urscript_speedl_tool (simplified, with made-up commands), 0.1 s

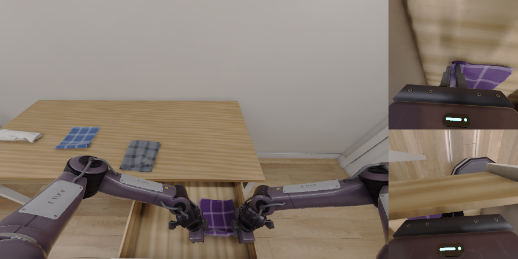R 185 779 129, -11 99 -9, 0 -9 -100, 4. L 38 780 133, 30 95 -9, 0 10 100, 12. Base. Head 0 45. Camera 1482, 0 71 70, 100 0 0

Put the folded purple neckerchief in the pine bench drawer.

right: speedl(in_tool([0.003, 0.029, 0.023, -0.03, -0.01, 0.00]), a=5)
right: rq_move(255)
left: speedl(in_tool([0.008, -0.028, 0.022, 0.04, -0.04, -0.01]), a=5)
left: rq_move(242)
set_base([0.000, 0.000, 0.00])
set_head([0.00, 0.00])
